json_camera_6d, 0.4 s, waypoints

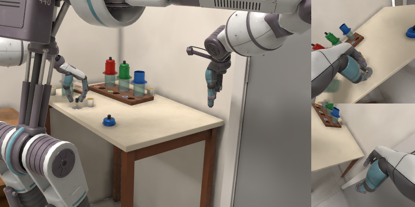R 206 -20 1441, -4 95 30, 25 -28 93, 50, tips 21 9 153, 21 106 155, 9 54 93. L -360 -26 1802, -4 95 29, -87 11 -48, 23, tips 22 -36 154, 33 -77 155, 9 -80 155. Base. Camera 581, 4 -95 -30
{"right": {"position": [0.206, -0.020, 1.441], "rotation": [-0.968, -0.115, 0.223, 0.247, -0.280, 0.928], "gripper": 0.050, "thumb": [0.021, 0.009, 0.153], "index": [0.021, 0.106, 0.155], "middle": [0.009, 0.054, 0.093]}, "left": {"position": [-0.360, -0.026, 1.802], "rotation": [0.487, 0.276, -0.829, -0.872, 0.110, -0.477], "gripper": 0.023, "thumb": [0.022, -0.036, 0.154], "index": [0.033, -0.077, 0.155], "middle": [0.009, -0.080, 0.155]}, "base": [0.000, 0.000, 0.000]}

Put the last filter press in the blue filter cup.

{"right": {"position": [0.206, -0.020, 1.441], "rotation": [-0.969, -0.117, 0.219, 0.244, -0.281, 0.928], "gripper": 0.050, "thumb": [0.021, 0.010, 0.153], "index": [0.021, 0.105, 0.155], "middle": [0.009, 0.054, 0.093]}, "left": {"position": [-0.360, -0.026, 1.802], "rotation": [0.490, 0.273, -0.828, -0.870, 0.107, -0.480], "gripper": 0.006, "thumb": [0.022, -0.045, 0.154], "index": [0.033, -0.067, 0.155], "middle": [0.009, -0.072, 0.155]}, "base": [0.000, 0.000, 0.000]}
